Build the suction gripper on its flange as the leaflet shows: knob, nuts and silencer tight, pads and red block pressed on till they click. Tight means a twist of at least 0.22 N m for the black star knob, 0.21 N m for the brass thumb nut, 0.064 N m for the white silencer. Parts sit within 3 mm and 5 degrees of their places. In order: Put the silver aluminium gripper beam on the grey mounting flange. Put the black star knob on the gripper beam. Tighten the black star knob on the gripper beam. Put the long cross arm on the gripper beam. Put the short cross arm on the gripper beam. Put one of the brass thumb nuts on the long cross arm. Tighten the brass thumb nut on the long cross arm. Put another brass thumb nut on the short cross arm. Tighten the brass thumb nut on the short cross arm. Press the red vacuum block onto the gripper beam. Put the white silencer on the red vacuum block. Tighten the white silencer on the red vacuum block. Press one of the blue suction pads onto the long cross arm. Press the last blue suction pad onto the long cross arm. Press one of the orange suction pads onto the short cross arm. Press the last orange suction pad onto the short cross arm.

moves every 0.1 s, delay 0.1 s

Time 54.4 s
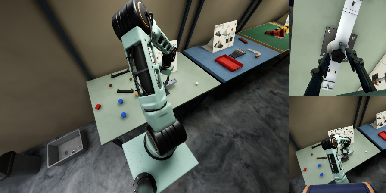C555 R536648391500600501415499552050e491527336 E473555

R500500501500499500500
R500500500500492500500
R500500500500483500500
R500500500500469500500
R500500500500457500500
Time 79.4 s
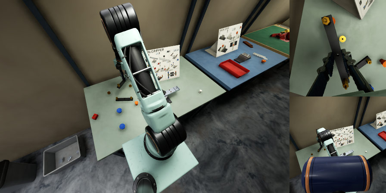C555 R459644402498600503591503459024e484526331 E473555

R540493465498475498500
R541497465498475499500
R541498467499475500500
R541499469499475499500
R538499471498476499500
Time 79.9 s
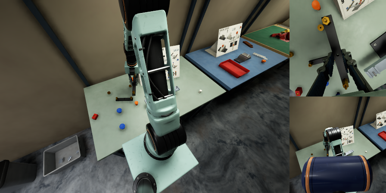C555 R481641382498600502600502507024e500511319 E473555

R532500476498479499500
R526500482499483500500
R518502488499487500500
R511504493500492499500
R504503497500497499500
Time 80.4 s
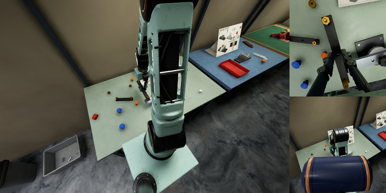C555 R497641371499600500591501542024e510506313 E473555

hold
R500499500
hold
B498500500
B490500500
B475500500
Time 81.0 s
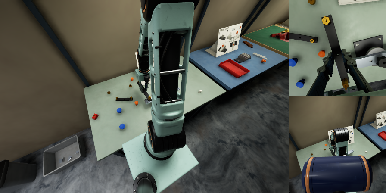C555 R498642370500600500590501545024e510506313 E473555

B462500499
B458500499
B465500500
B480500500
hold
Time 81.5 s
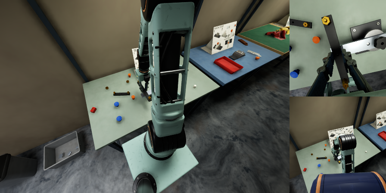C555 R498642370499600500590501545024e509506313 E473555

hold
hold
hold
hold
hold
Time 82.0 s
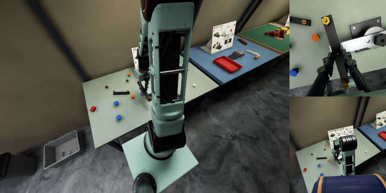C555 R498642370500600500590501545024e510506313 E473555

R500500500
R500501501499500501500
R500502501
R500503501499500501500
R499504500500500501500
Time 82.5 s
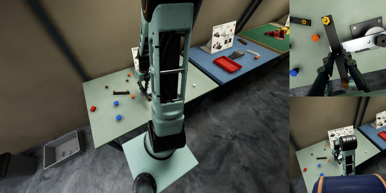C555 R498643370498600499590502545024e510507314 E473555

R500504500
R500504499
R500504500
R500504500
hold
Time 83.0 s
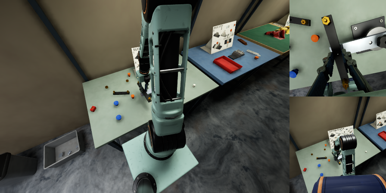C555 R498646370498600499589503545024e510508316 E473555

hold
hold
R500501500
R500502500
R500504499
R500506499
